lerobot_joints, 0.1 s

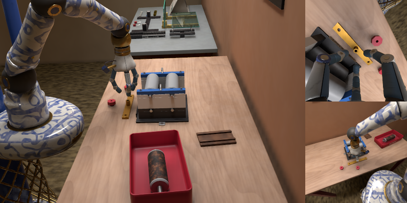R joints 16 36 77 120 -43 58 -46, 325 263 77, 1 0 -100, -64 77 0, 43, tips 0 -29 147, 26 15 147, -25 15 147. Torso joints 467. Base. Camera 934 -811 627, -38 81 -44, 92 39 -6
{"j1.pos": 15.8, "j2.pos": 35.9, "j3.pos": 76.8, "j4.pos": 120.4, "j5.pos": -42.5, "j6.pos": 58.3, "j7.pos": -46.2, "grip.pos": 30, "thumb_x.pos": 0.0, "thumb_y.pos": -29.5, "thumb_z.pos": 147.0, "index_x.pos": 25.6, "index_y.pos": 14.9, "index_z.pos": 146.6, "middle_x.pos": -25.3, "middle_y.pos": 14.8, "middle_z.pos": 146.8, "t1.pos": 467.2, "forward.pos": 0.0, "left.pos": 0.0, "turn_left.pos": 0.0}

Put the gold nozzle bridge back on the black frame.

{"j1.pos": 13.7, "j2.pos": 36.9, "j3.pos": 73.8, "j4.pos": 121.6, "j5.pos": -44.9, "j6.pos": 55.6, "j7.pos": -44.5, "grip.pos": 30, "thumb_x.pos": 0.0, "thumb_y.pos": -29.9, "thumb_z.pos": 146.8, "index_x.pos": 25.4, "index_y.pos": 14.9, "index_z.pos": 146.6, "middle_x.pos": -25.2, "middle_y.pos": 14.8, "middle_z.pos": 146.8, "t1.pos": 467.2, "forward.pos": 0.0, "left.pos": 0.0, "turn_left.pos": 0.0}
